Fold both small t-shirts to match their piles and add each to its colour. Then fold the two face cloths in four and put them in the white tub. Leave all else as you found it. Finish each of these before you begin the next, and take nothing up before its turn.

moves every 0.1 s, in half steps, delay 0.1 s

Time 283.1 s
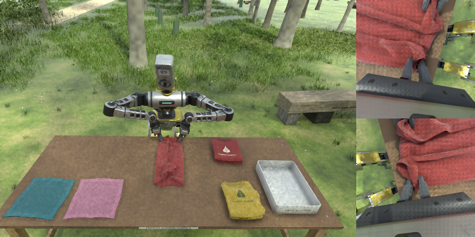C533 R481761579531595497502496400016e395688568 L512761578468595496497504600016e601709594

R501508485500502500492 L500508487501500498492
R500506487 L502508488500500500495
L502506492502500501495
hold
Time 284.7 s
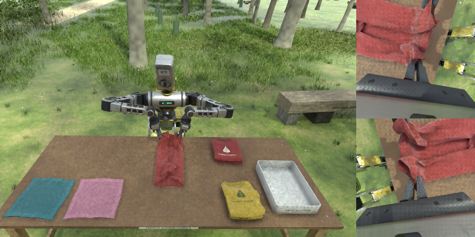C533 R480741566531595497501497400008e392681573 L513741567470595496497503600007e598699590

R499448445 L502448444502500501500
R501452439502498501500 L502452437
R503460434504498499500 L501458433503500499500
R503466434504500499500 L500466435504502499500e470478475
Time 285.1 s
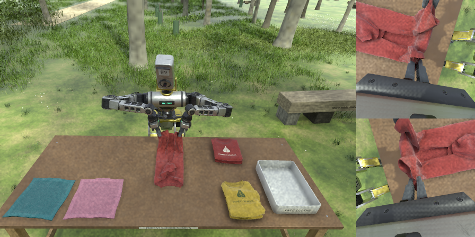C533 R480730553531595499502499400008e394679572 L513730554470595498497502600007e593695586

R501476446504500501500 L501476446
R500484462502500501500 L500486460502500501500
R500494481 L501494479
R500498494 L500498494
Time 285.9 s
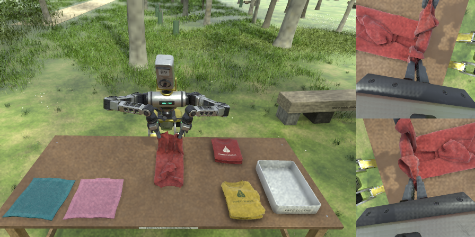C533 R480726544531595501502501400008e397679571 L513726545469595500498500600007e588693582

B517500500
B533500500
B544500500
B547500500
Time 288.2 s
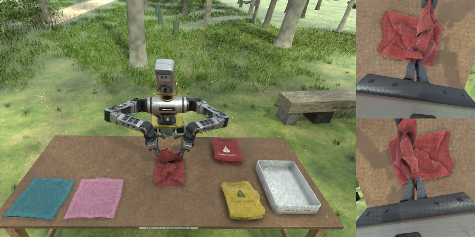C533 R482732501531595509503508400008e409685541 L515732502469595507499492600007e578696551

R502538444506498500500 L500540441506502500500
R500544448506500500500 L501544446506500500500
R500548449506500500500 L502548450506500500500
R501550452506500500500 L501548452506502500500
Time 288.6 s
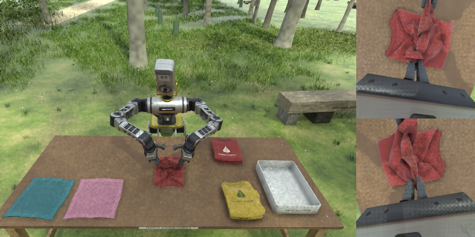C533 R482740491531594513504513401008e418691537 L515740492469594512500487599007e566699546

R502552456506498500500 L500552456506502500500
R501552458506498500500 L500552460506500500500
R502544469504500501500 L502544469504500499500
R501532479502502501500 L502532480
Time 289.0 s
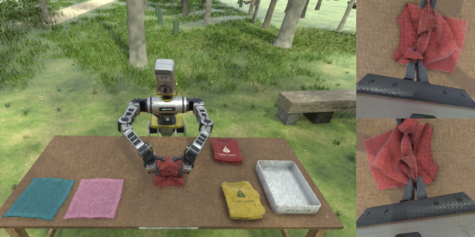C533 R482751482531593519506518402008e431699534 L515751483469593517501482598007e548703543

R499516489 L503518490502500501500
R499506496500500500500
hold
L501498498
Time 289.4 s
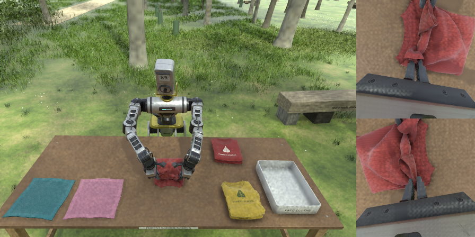C533 R482754480531593520505519402008e434700534 L515754481469593518502481598007e539703543

hold
hold
R499498496497500501507 L501500496498498499509
R499498491496502501516 L502498492496498499518e515500499
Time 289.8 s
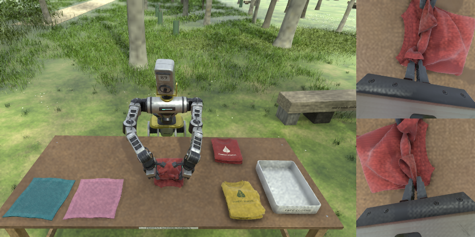C533 R482754480530593519505519402008e434700534 L515754481469593518501481598007e539703543

R501496484487502500500 L504498482488498498500
R501496477481504500500 L502498475480496498500
R501498473477504499500 L501500473477496499500
R501502471475504498500 L501500471477496501500
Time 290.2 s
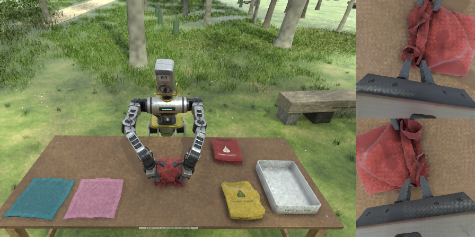C533 R483753476530595509503508400024e430699535 L515753477470595507499492600025e550703543

R502502469475504498500 L499502470475496500500
R501502471475504500500 L501502471475496500500
R501502471475504500500 L501504471475496500500
R501500473475504498503e478486503 L501502471477496499500
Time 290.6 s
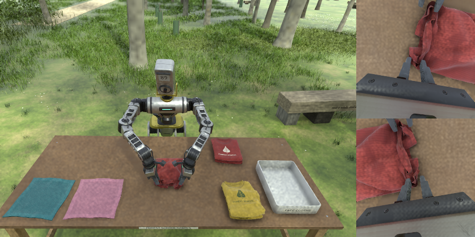C533 R483754470531595491500490401024e425698535 L515754471470595489496510599025e559704544

R499490477479502499500e482484505 L501492477479498499500
R497480482484502499500 L501480484483498501505
R497472489490502499500 L506470489489498501500
R497466495494502500506 L504466495494498500508
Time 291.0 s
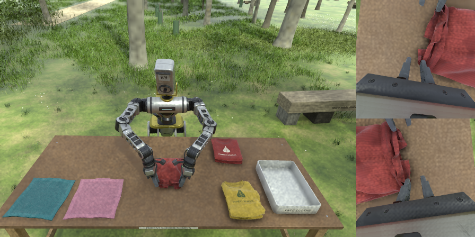C533 R482750465531592476498476403027e422695536 L516751466470592475494524597030e563703545

R497462503 L503462503498500499500
R498466512500500500503 L501464511500500500503
R497468516503498499500 L501468517502500501500
R497472522504498499503 L501470521504500501503
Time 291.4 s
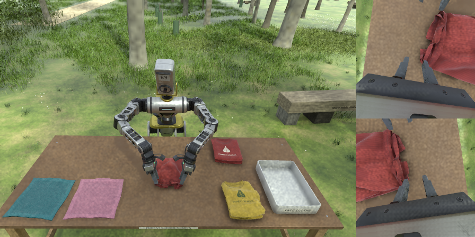C533 R482744467531592475498475403036e419691537 L516744467470592474494525597036e565699546

R498472525504500501500 L502474526506502500500
R499478527506500502500 L499478527506502500500
R498484525506500500500 L501484523504500499500
R499490516504498499500 L501490517504500499500
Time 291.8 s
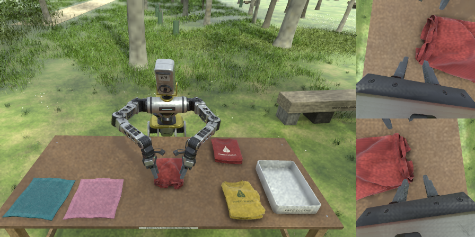C533 R482738472531593478498478402039e416688538 L516738473470593478494522597039e569697547

R499496510 L499494508
L499498502
R500500500
hold
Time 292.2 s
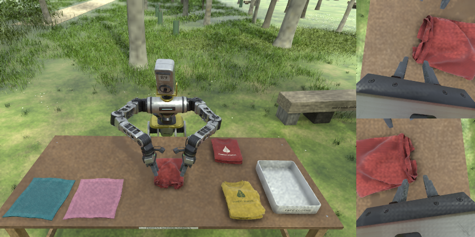C533 R481737474531593480499479402039e416687538 L516737474470593479494520598039e569696547

R501500503500500500505 L501500503500500500506
R500500519502500501500 L500500519
R498500539504500499507 L500502540502500501507
R497500560504500499500 L498502563504502501500
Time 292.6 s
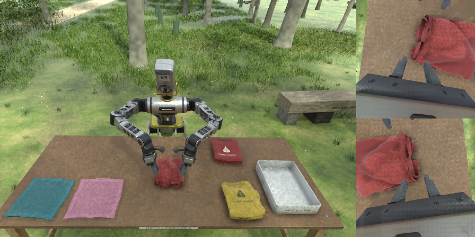C533 R481737479531593482499481402051e413687539 L516738480470593480494520598051e573696549

R498502575506500500503 L500504578506502502503
R500506584508500501500e462480519 L500504584508502501500
R500506584508498501500e464484520 L497506585508502501500e546496528
R500508584508498501500e467490517 L495508585508502501500
